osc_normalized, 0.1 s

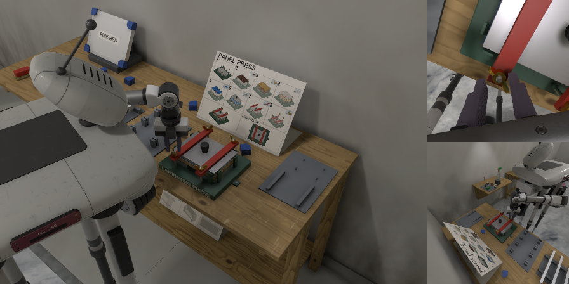R 467 144 117, 0 0 -100, 80 -59 0, 28. Base. Camera -38 -783 1029, 45 62 -65, 80 -59 -1

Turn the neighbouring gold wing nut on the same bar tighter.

[-0.001, -0.001, -0.028, -0.004, 0.003, -0.076, 0.56, 0.000, 0.000, 0.000]
